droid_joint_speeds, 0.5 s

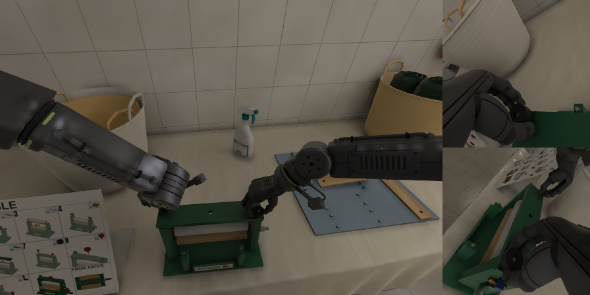R joints 111 54 -126 119 113 -36 -36, 423 -129 206, 1 -2 -100, 11 99 -2, 21, tips 11 24 104, 21 58 105, 5 57 105, -9 34 52, -18 33 48. L joints 126 15 -140 123 74 -68 143, 459 123 207, -1 0 -100, -78 -62 0, 22, tips 16 -20 104, 20 -55 105, 5 -56 105, -8 -34 53, -18 -33 48. Torso joints 744. Base. Camera 139 -9 661, 77 -6 -63, -7 -100 0

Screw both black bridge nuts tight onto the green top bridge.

[-0.36, 0.06, 0.42, 0.49, -1.97, -0.87, 3.11, 0.92, 0.003, 0.000, 0.000, 0.000, 0.000, 0.000, 0.000, -0.002, 0.000, 0.000, 0.000, -0.006, -0.001, 0.000, -0.006, -0.26, 0.88, 0.20, 0.13, -0.68, 0.59, -1.73, 0.92, -0.001, -0.005, -0.002, -0.001, 0.006, -0.001, 0.000, 0.005, -0.003, 0.000, 0.000, -0.005, 0.001, -0.001, -0.006, 0.001, 0.000, 0.000, 0.000]
